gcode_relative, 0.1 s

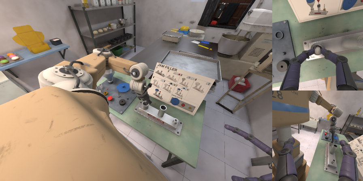R 348 -71 1096, -50 85 -14, 84 52 16, 126, tips 0 -74 146, 0 74 147. L 357 345 905, 36 7 -93, 19 -98 0, 14, tips 0 16 146, 0 -15 146. Base. Head 54 47. Camera 66 65 1437, 41 55 -73, 80 -59 0

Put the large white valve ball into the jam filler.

T2 G91 G1 X0.1 Y0.1 Z-3.9 A0.0 B0.0 C0.0 S0.0
T2 M100 (thumb) 0.0 2.3 0.6
T2 M100 (index) 0.0 -3.1 1.0
